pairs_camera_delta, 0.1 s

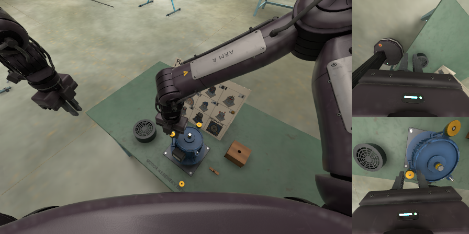R -14 71 585, 0 57 82, 92 32 -23, 34. L -359 -23 498, 0 56 83, 17 -81 56, 12. Base. Camera 1479, 0 -57 -82

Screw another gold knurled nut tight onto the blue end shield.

R: position x=+0 y=+0 z=+0 rotation rx=+0.0 ry=-15.7 rz=-22.0 | L: position x=+0 y=+0 z=+0 | base forward=+0 left=+0 turn_left=+0.0
